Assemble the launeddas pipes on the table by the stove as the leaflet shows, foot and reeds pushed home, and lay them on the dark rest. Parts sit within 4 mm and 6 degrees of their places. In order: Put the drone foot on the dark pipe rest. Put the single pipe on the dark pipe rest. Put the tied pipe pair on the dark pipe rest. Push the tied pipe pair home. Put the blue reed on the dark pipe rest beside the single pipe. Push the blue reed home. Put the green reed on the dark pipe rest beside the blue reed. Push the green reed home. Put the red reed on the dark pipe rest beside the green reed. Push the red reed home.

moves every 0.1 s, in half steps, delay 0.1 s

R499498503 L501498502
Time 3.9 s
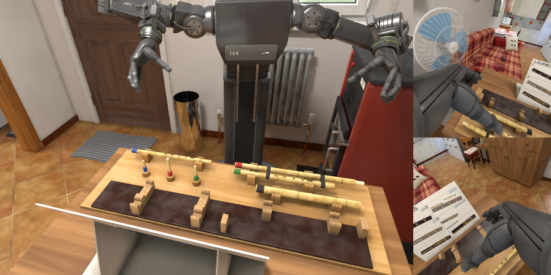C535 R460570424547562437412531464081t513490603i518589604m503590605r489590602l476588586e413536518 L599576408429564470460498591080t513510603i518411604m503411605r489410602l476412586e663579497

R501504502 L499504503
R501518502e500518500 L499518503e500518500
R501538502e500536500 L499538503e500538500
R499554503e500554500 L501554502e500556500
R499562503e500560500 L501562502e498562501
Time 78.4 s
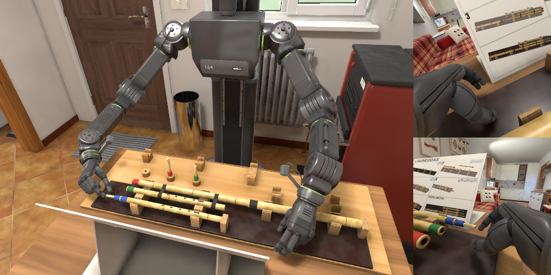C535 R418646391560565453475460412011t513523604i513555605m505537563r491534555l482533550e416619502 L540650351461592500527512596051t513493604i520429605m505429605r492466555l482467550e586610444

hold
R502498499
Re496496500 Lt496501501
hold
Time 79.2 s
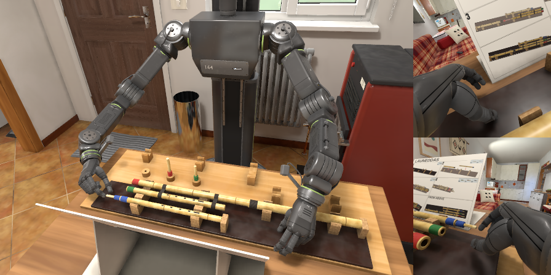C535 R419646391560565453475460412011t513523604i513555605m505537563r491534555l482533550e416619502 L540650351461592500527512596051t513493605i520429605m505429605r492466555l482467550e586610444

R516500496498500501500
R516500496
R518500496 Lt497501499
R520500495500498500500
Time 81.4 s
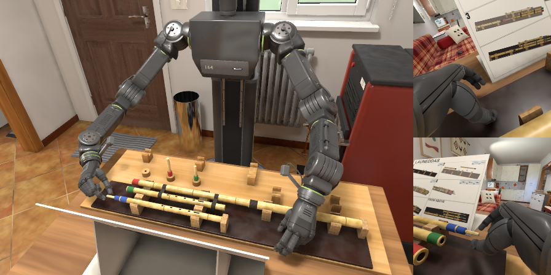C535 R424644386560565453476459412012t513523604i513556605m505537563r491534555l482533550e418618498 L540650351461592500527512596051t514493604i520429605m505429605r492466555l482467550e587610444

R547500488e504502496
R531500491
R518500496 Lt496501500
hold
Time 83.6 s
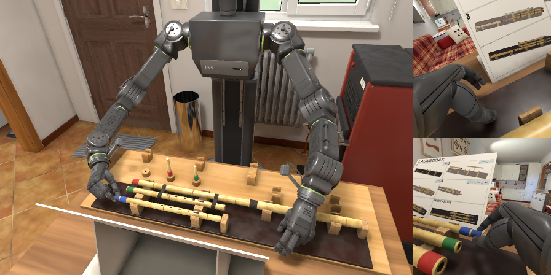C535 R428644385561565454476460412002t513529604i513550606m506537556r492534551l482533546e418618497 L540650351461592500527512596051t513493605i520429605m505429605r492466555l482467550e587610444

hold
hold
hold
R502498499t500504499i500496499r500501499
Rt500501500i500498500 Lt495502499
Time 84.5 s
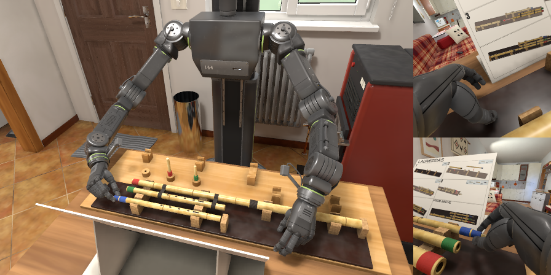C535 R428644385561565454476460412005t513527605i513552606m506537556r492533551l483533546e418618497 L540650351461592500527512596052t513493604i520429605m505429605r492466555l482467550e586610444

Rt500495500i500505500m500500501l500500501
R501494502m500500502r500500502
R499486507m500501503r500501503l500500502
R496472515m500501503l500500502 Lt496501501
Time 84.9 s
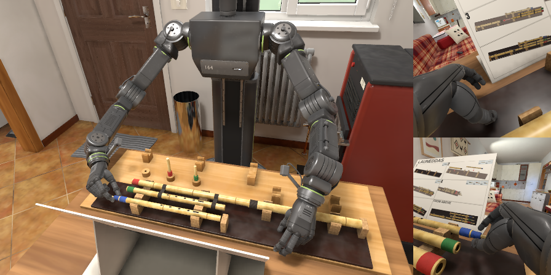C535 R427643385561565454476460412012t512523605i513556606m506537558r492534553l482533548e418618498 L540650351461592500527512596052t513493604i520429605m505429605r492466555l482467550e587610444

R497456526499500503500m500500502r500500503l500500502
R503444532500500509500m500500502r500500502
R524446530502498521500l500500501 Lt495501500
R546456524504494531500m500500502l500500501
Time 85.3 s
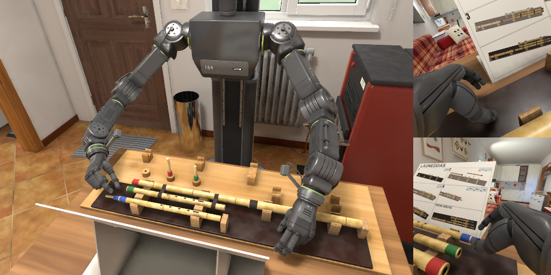C535 R428635390556569454478458412012t512522605i513557606m506538560r492534555l482533549e411614504 L540650351461592500527512596051t513493605i520429605m505429605r492466555l482467550e587610444

R565466519504492540500
R575470516505490547500
R580470513504492549500m500499501 Lt496501500
R580468513505492551500
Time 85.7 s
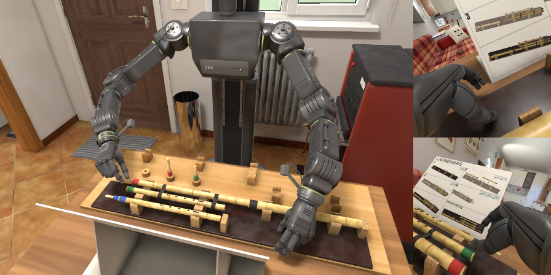C535 R440631393539582459493458410012t512522605i513557606m506537562r492534555l482533550e406608504 L540650351461592500527512596051t513493605i520429605m505429605r492466555l482467550e586610444

R580470513505494551500
R579470514506494553500
R579472514506492553500e518488460
R580474513506492553500e522486454
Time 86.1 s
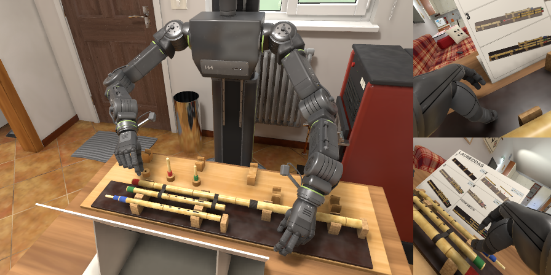C535 R450627395518591462507460409012t512522605i513557606m506536562r492534555l482533550e408607500 L540650351461592500527512596051t513493605i520429605m505429605r492466555l482467550e586610444

R582478517505492551500e526486449 Lt496502499
R588488523505492551500
R592500528505492551500
R595508533506492553500
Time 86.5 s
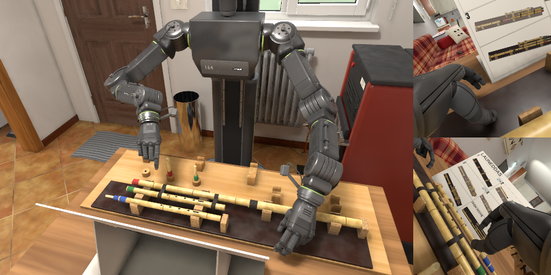C535 R464625399490593465523468408012t512522605i513557606m506536562r492534555l482533550e413606492 L540650351461592500527512596052t513493604i520429605m505429605r492466555l482467550e586610444

R597514537506492553500
R597518539505492551500
R597520537506492548500e559478435 Lt495501501
R596520535507492546500e548404413
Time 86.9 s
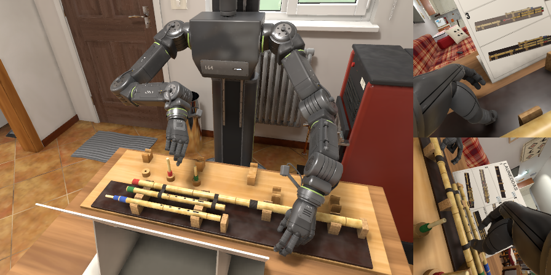C535 R477627404469589466533477409012t512522605i513557606m506536562r492534555l482533550e422606483 L540650351461592499527512596052t513493604i520429605m505429605r492466555l482467550e587610444

R581532529506492544500e547358405 Lt495500501
R564546522505490542500e556360414
R538558513505492538500e561406438
R520558504504494531500e555446459 Lt495501500
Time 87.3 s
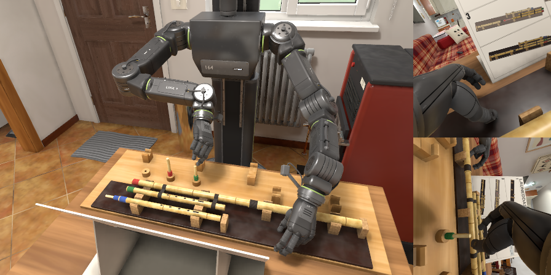C535 R489634408448579466543490410012t512522605i513557606m506536562r492534555l482533550e430587469 L540650351461592500527512596051t514492605i520429605m505429605r492466555l482467550e587610444

R503556496504496527500e545474473
R494552492504498525500e538490481
R489548492503500523500e533498486
R487544491503500519500e526500489
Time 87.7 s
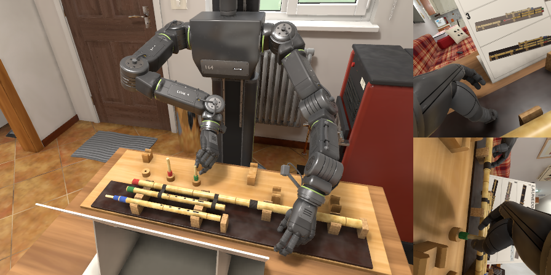C535 R488643407438571467545497410012t512522605i513557606m506536562r492534555l482533550e437583465 L540650351461592500527512596051t513493605i520429605m505429605r492466555l482467550e586610444

R490532494503500514500
R492520497 Lt494501499
R497508499
Lt494502499
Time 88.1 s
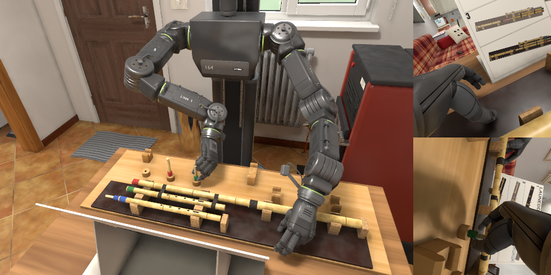C535 R487646407435568468545500411012t512522605i513557606m506536562r492534555l482533550e440584464 L540650351461592500527512596052t513493604i520429605m505429605r492466555l482467550e586610444

hold
hold
Lt494501500
hold
R498502501
hold
Lt494501501
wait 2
Lt494501500
hold
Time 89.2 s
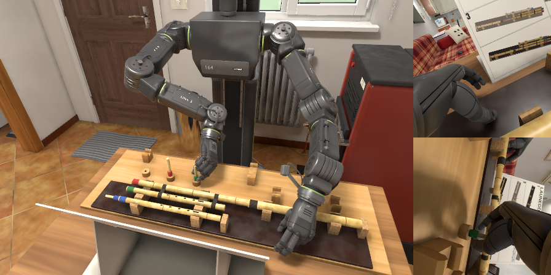C535 R487646407435569468545500411012t512523605i513556606m506536562r492534555l482533550e440584465 L540650351461592500527512596051t513493605i520429605m505429605r492466555l482467550e587610444

R498502501t500504500i500494500
R498506501498500501500t500505500i500493500
R498510501t500505500i500493500
Rt500505500i501492500 Lt494501499
R499506498t500502500i500496499
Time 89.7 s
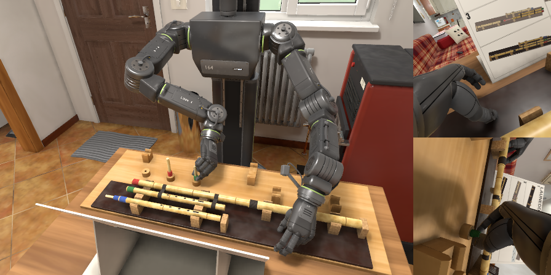C535 R486647407434568467545500411004t512527605i513550607m506536562r492534555l482533550e440585465 L540650351461592500527512596051t513493605i520429605m505429605r492466555l482467550e586610444

Rt501505498i501493497m500500499r500500499
Rt501507497i501491496m500500497r500500497l500500498
Rt502510497i502491496l501500498 Lt494501500
Rt502511498i502490497m500500497
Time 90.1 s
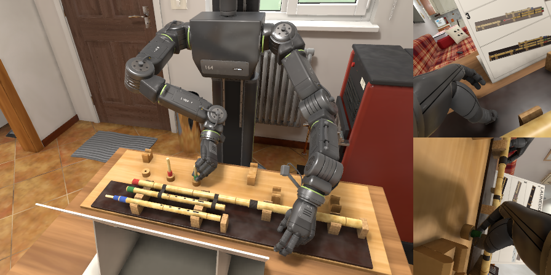C535 R486647407434568467545500411003t512527604i513548606m506537560r492534553l482533548e440585465 L540650351461592500527512596051t513493604i520429605m505429605r492466555l482467550e586610444

Rm500500497r500500498l501500498
hold
Lt493502500
Ri501489497m500500498r500501498l500500498
hold
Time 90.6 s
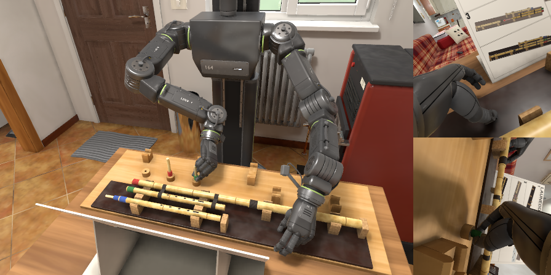C535 R486647407434568467545500411003t512528605i514549606m506537557r492534551l483533546e440585465 L540650351461592500527512596051t513493604i520429605m505429605r492466555l482467550e586610444

hold
R500492500e499488498
R500480500e500472496
R498464501499502498500e496462496
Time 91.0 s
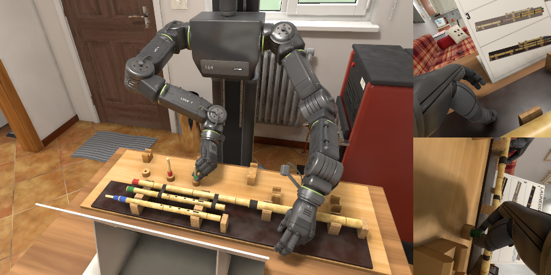C535 R486646407435568467545500411003t513528605i513549607m506537556r492535550l482533545e440583464 L540650351461592500527512596051t513493604i520429605m505429605r492466555l482467550e586610444

R497454499500502496500e488460499
R490450498498502487500e478458504
R485448496498504479500e465450511
R476446496496504470500e451450518
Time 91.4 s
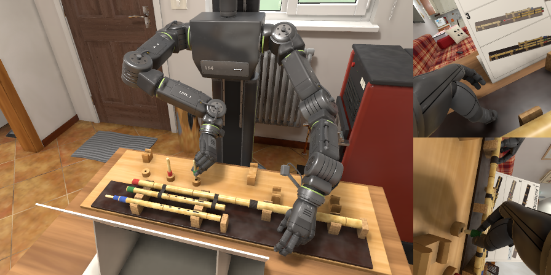C535 R486640407437570467544497410003t513528605i513549607m506537556r492535550l482533545e437576465 L540650351461592500527512596051t513493605i520429605m505429605r492466555l482467550e587610444

R467444496496506462500
R455444495496506455500
R441450494496508451500
R427460492496508451500
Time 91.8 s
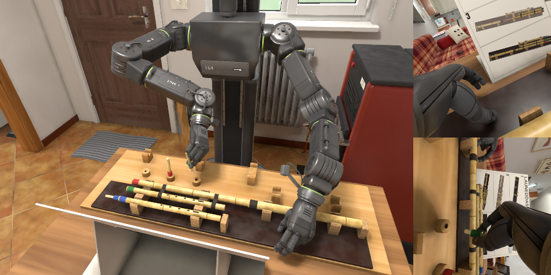C535 R481631406452581467540487409003t513528605i513549607m506537556r492535550l482533545e425571471 L540650351461592500527512596051t513493605i520429605m505429605r492466555l482467550e587610444

R417468490494508452500
R410476489494508452500
R405480489493508450500
R403484490493508450500
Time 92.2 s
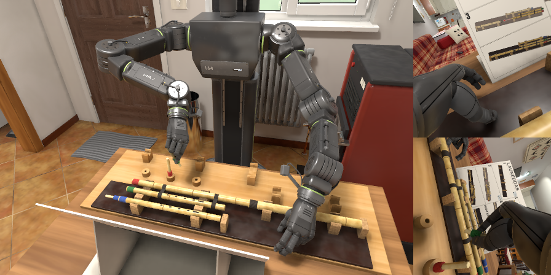C535 R467626405477591466529473408003t513528605i513549607m506537556r492535550l482533545e410573483 L540650351461592500527512596051t513493605i520429605m505429605r492466555l482467550e587610444

R402488491493508450500
R401498494493508450500
R397508495495508449500
R396516498496508451500 Lt494502499
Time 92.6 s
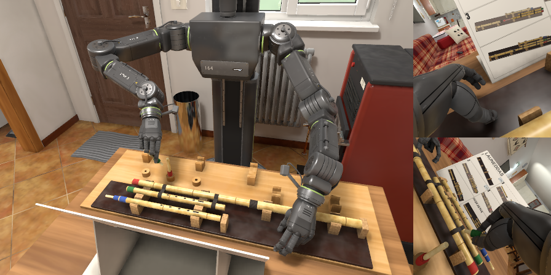C535 R452625403502593463516464408003t513528605i513549607m506537556r492535550l482533545e400577497 L540650351461592500527512596051t513493605i520429605m505429605r492466555l482467550e587610444

R394524499494506452500e469518567
R393526500494508452500e474512560
R394530502493508450500
R402532500493508450500 Lt495501500
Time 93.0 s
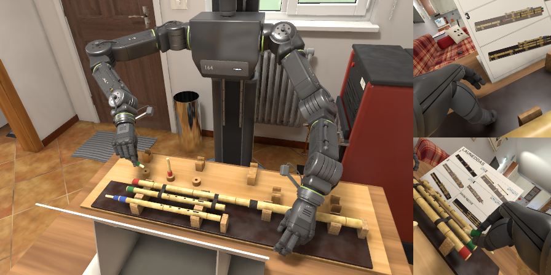C535 R438629403522589461503459409003t513528605i513549607m506537556r492535550l482533545e395579507 L540650351461592499527512596052t512493604i520429605m505429605r492466555l482467550e586610444

R411534497493508450500
R434540493494508452500
R459548489495508453500 Lt495501501
R480550487496506460500
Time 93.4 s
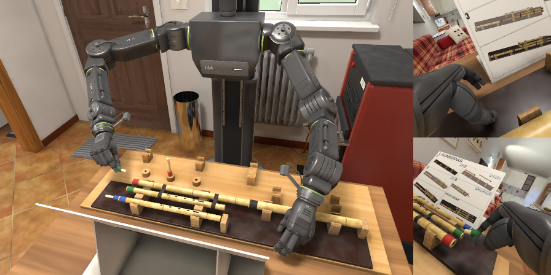C535 R424635402547577456486458410003t513528605i513549607m506537556r492535550l482533545e395582509 L540650351461592499527512596051t513493604i520429605m505429605r492466555l482467550e587610444

R491548487496506466500
R500546487496504475500
R503544487
R505534488498502492500
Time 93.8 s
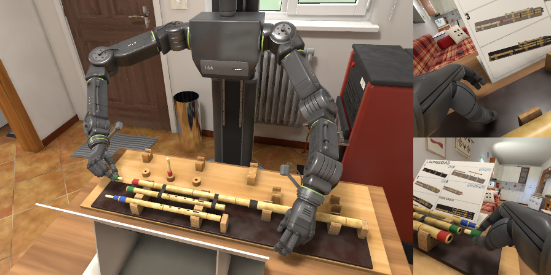C535 R423642400557568454477459412003t513528605i513549607m506537556r492535550l482533545e398589505 L540650351461592500527512596051t513493605i520429605m505429605r492466555l482467550e587610444

hold
R504508496
hold
Lt496502499
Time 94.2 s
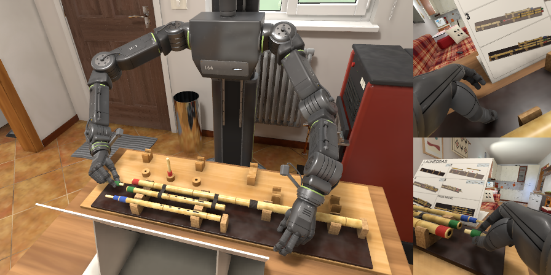C535 R424645399558566453476459412003t513528605i513549607m506537556r492535550l482533545e399591504 L540650351461592500527512596051t513493605i520429605m505429605r492466555l482467550e587610444

hold
hold
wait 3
R509498487502498504500 L499518503
R515496477 Lt496501501
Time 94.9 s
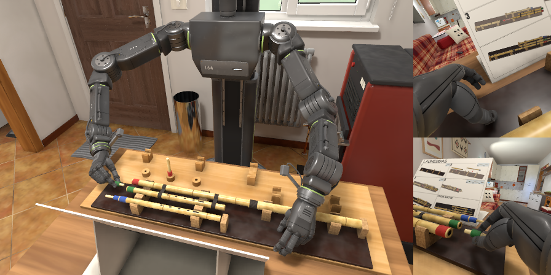C535 R424645399558567453476459412003t513528605i513549607m506537556r492535550l482533545e399591504 L540650351461592499527512596052t513493604i520429605m505429605r492466555l482467550e587610444

R518496473501498506500
R518496478 L501520502
R515498486
R513498491 L499520503t495501500
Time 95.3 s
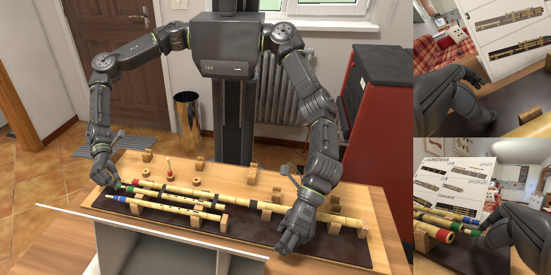C535 R426644396557568454478459412003t513528605i513549607m506537556r492535550l482533545e400591501 L540650351461592500527512596051t513493605i520429605m505429605r492466555l482467550e586610444

R515500495t500509497m500501499r499501499l500501500
R513500496
hold
Lt495502500
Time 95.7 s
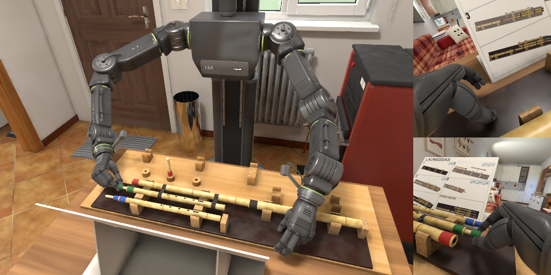C535 R428644395557569454478459412003t512528605i513549607m506537555r491536549l482534545e401591500 L540650351461592500527512596051t514492605i520429605m505429605r492466555l482467550e586610444

hold
Lt494502500
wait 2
R507500496
R512500496
R515500495 Lt494503499
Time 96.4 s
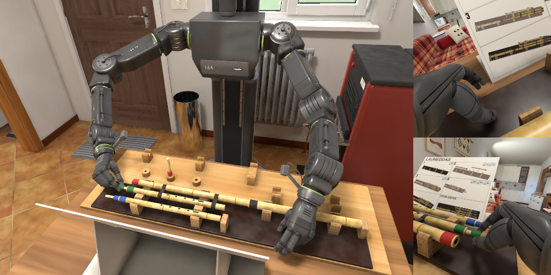C535 R429644394557568454478459412003t512528605i513549607m506538555r491536549l482534545e401592500 L540650351461592500527512596051t513493605i520429605m505429605r492466555l482467550e586610444

R516500496
R513500496
R508500498500498500500
hold
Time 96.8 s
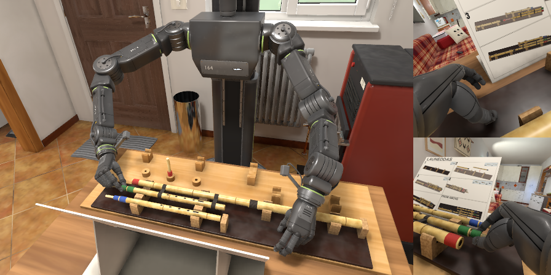C535 R431644394557568454478459412003t512528605i513549607m506538555r491536549l482534545e401593500 L540650351461592500527512596052t513493604i520429605m505429605r492466555l482467550e586610444

hold
Lt494502500
hold
R504500498t501505499i501494498
Rt501500500i500499500 Lt494501501
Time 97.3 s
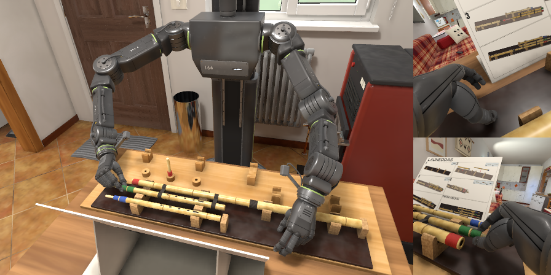C535 R431644394557568454479459411003t512528605i513549607m506538555r491536549l482534545e401592500 L540650351461592500527512596052t513493604i520429605m505429605r492466555l482467550e586610444

Rt500499500i500501500
Rt500498500i500501500
R504500498t500498500i500502500
Rt500498500i499504500
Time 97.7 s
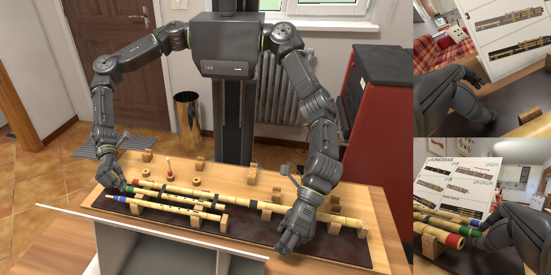C535 R431644394557568454479459411006t512525605i513549607m506538555r491536549l482534545e401592500 L540650351461592500527512596051t513492605i520429605m505429605r492466555l482467550e586610444

R496500502t501493500i499514499m500499503r500499502l500500501
R482500504500502500500t501495500i499515498m500500505r500499504 Lt495502499
R461500511t501498500i500509498m500499506r500500503
R441502516501504497500t500502500i500499499r500500503l500500501
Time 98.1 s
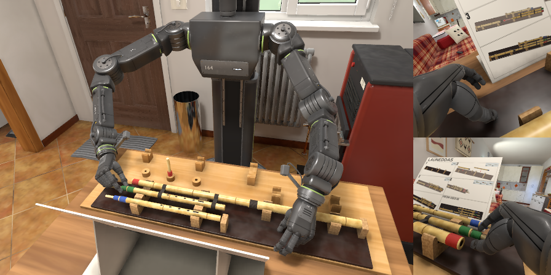C535 R430644394557568454478459412017t512520605i512560606m506537558r491535551l482534546e401592500 L540650351461592500527512596051t513492605i520429605m505429605r492466555l482467550e586610444

R432502521i500495500m499500503l500500501
R436502523500504496500l500500501 Lt494502500
R455504527r500500501l500500501
R479508529r500500501l500500501
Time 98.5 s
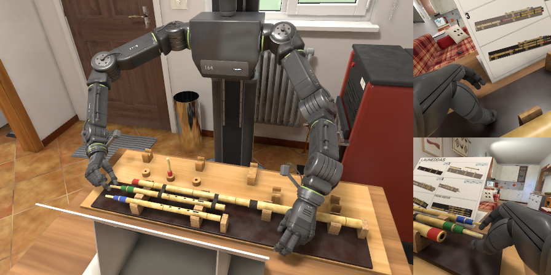C535 R419645398557567453476459412013t513522605i512557605m505537562r491535554l481534547e399589503 L540650351461592500527512596051t513493604i520429605m505429605r492466555l482467550e586610444

R499510525i500499500l500500501
Rl501500501
R506504508r500499501l501500501
hold
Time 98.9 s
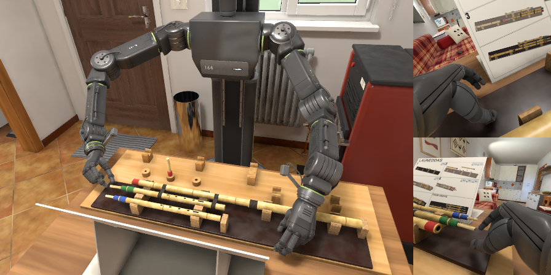C535 R418646401557567453475459412013t512522605i513557606m505537562r491535554l482534548e398590506 L540650351461592500527512596051t513493604i520429605m505429605r492466555l482467550e586610444

Rl500500501
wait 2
R505502497
R512502496
R516502496
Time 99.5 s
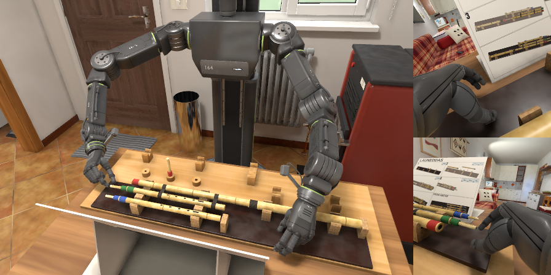C535 R418646402557567453475459412012t512522605i513557606m505537562r491534555l482534549e398590506 L540650351461592500527512596051t513493604i520429605m505429605r492466555l482467550e586610444

R516500496
R516500496
R518500496
R520500495500498500500
